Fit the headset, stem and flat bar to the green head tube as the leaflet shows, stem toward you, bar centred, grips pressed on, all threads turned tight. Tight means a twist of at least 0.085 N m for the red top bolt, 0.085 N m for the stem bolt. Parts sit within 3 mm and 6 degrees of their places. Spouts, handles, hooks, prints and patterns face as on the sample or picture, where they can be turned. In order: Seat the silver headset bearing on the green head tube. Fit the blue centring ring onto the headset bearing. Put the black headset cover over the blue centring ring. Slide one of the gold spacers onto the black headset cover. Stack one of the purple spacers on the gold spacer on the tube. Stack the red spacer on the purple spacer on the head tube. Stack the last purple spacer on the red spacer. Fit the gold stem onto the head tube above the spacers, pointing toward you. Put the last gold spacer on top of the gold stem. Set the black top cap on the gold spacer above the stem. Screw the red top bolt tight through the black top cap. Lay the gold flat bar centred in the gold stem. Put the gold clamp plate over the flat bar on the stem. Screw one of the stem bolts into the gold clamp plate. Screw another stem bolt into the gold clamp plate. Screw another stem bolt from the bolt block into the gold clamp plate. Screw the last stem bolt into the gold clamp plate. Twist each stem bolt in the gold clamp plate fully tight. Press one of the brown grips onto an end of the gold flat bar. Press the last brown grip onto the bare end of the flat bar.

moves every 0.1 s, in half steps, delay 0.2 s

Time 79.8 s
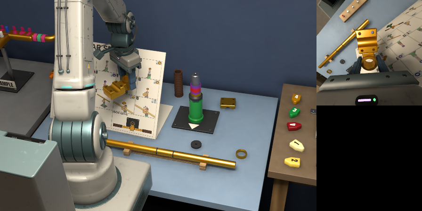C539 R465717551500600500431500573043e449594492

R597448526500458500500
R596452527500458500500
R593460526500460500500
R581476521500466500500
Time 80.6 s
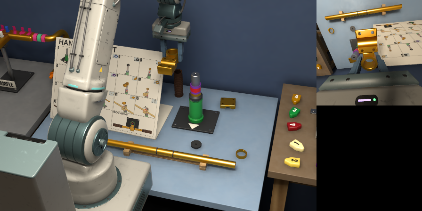C539 R499704560500600500405500531043e466598493

R500506500
hold
hold
hold
hold
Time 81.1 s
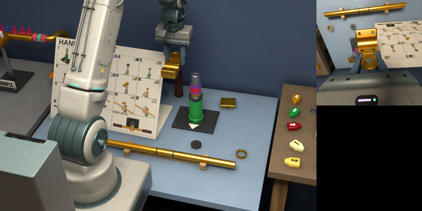C539 R499707560500600501405500530043e467599494

R514504497
R530510496
R545518495498500501500
R552520497
R554522497
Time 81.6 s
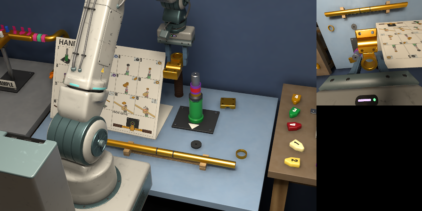C539 R503708560500600500405500530043e470601495

R551522495500498500500
R537526496
R520528497
R506526500
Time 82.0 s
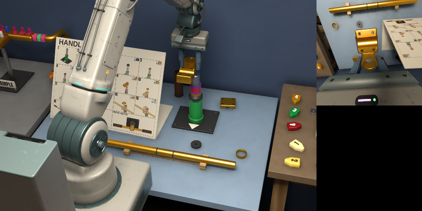C539 R514714559500600500404500529043e476605497

R502520499
R500510500
hold
hold
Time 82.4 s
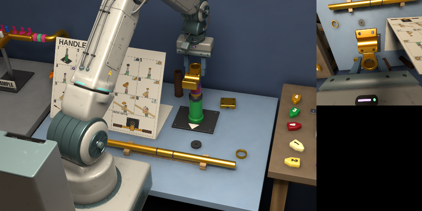C539 R516718559499600500404499529043e478607499

R500512500
R500528500
R500538500
R500536500
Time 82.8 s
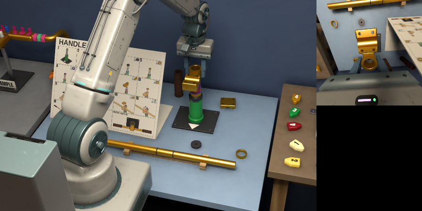C539 R516721559500600500404500529043e478608499

R500528500
R500518500
R500508500
hold
